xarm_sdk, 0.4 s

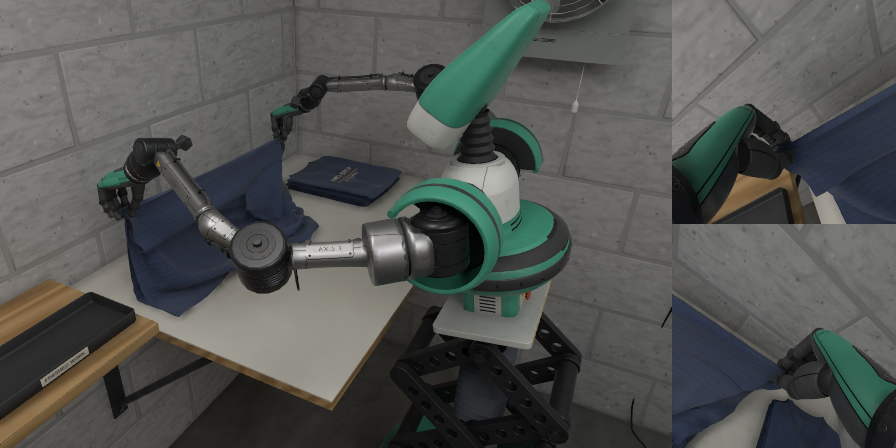R 742 -342 1019, 15 -1 -99, 99 0 15, 0, tips 16 42 124, 22 53 127, 2 54 128, -13 47 121, -27 49 110. L 747 261 1034, 18 -4 -98, -98 1 -18, 0, tips 17 -41 123, 21 -56 126, 5 -53 126, -13 -47 122, -28 -49 109. Base. Camera -142 978 1563, 41 -78 -47, -88 -47 1
right.set_servo_cartesian([741.6, -341.5, 1018.8, 171.1, 0.4, 90.1])
right.set_gripper_position(0)
right.move_thumb(15.8, 42.1, 124.4)
right.move_index(22.1, 53.2, 126.5)
right.move_middle(2.1, 53.6, 128.4)
right.move_ring(-12.8, 47.1, 121.2)
right.move_little(-27.4, 48.9, 109.7)
left.set_servo_cartesian([747.3, 261.5, 1034.3, -169.8, -2.1, -90.7])
left.set_gripper_position(0)
left.move_thumb(17.1, -40.6, 123.5)
left.move_index(21.0, -55.7, 126.2)
left.move_middle(4.8, -53.0, 125.6)
left.move_ring(-12.8, -47.2, 121.6)
left.move_little(-27.6, -49.0, 109.1)
base.move(0.0, 0.0, 0.0)

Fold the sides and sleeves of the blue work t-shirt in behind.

right.set_servo_cartesian([717.3, -342.4, 996.6, 171.8, 0.2, 90.1])
right.move_thumb(21.2, 82.4, 99.5)
right.move_index(17.9, 25.0, 112.5)
right.move_middle(5.6, 35.1, 117.7)
right.move_ring(-12.8, 46.9, 121.2)
right.move_little(-27.2, 49.7, 109.7)
left.set_servo_cartesian([723.1, 262.2, 1012.2, -170.3, -1.9, -90.6])
left.move_thumb(20.7, -78.2, 101.4)
left.move_index(19.3, -31.2, 113.9)
left.move_middle(5.1, -41.6, 119.6)
left.move_ring(-12.8, -47.1, 121.7)
base.move(0.0, -0.1, 0.0)
